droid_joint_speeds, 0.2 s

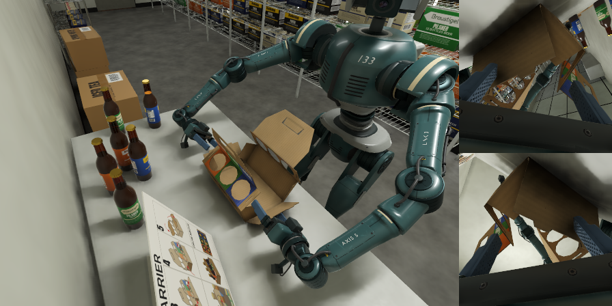R joints 67 33 -100 40 -7 89 18, 518 -167 885, -21 96 -19, -69 -28 -67, 106. L joints 68 35 -101 44 -6 86 17, 516 168 887, -19 -96 -19, 69 -27 68, 106. Torso joints 402. Base. Camera 855 501 1507, -39 -65 -65, -86 51 1

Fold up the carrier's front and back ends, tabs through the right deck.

[0.03, -0.37, -0.11, -0.70, -0.17, 0.45, -0.03, 0.04, 0.04, -0.25, -0.10, -0.46, -0.17, 0.29, 0.00, 0.04, 0.000, 0.000, 0.000, 0.00]
